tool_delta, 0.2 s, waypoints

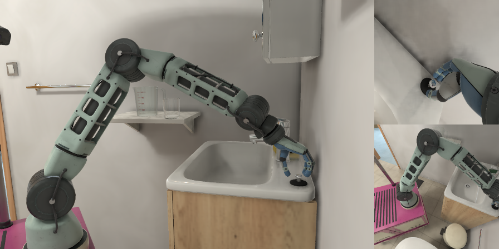R 305 278 804, 10 99 -1, 98 -11 -15, 33, tips 13 17 104, 18 62 105, 3 62 105, -10 63 102, -23 64 92. Camera 1153, -1 16 99, 100 3 0

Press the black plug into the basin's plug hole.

R500501507500500500501t500500500i500500499m500500500r500500500l500500500
